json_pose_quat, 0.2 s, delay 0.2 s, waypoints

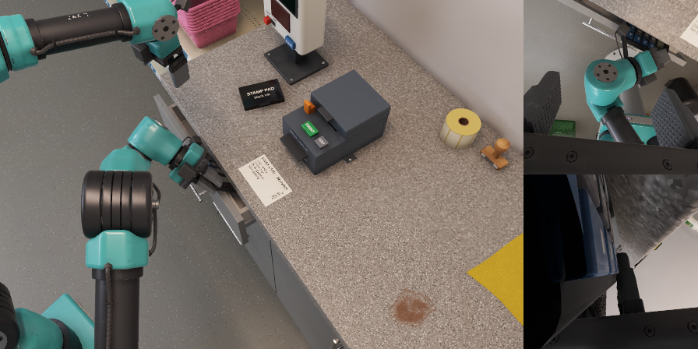R 568 131 -8, 21 -82 -54, 76 -21 61, 14. L 622 286 251, 0 0 -100, 0 -100 0, 94. Camera 254 -388 1001, 35 38 -86, 67 -74 -6
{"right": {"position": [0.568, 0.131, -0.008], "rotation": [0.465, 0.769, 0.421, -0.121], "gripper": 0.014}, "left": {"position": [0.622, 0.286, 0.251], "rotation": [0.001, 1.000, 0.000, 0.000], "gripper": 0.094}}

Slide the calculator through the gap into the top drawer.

{"right": {"position": [0.567, 0.131, -0.008], "rotation": [0.464, 0.770, 0.421, -0.120], "gripper": 0.019}}
